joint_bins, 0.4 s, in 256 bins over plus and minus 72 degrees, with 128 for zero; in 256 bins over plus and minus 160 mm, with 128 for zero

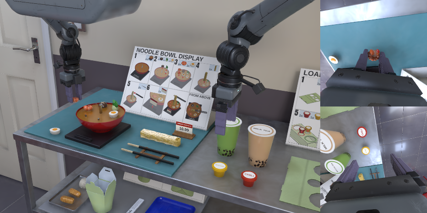R joints 86 63 -132 127 -52 -27 51, 268 -304 1079, 0 0 -100, -100 -7 0, 94. L joints 63 56 -115 80 -41 -7 11, 396 430 951, 1 0 -100, 97 -23 1, 34. Torso joints 718. Base. Camera -658 -633 1556, 78 47 -40, 52 -86 1

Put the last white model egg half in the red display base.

128 128 128 128 128 128 128 255 124 137 142 157 115 109 192 65 128 128 128 128
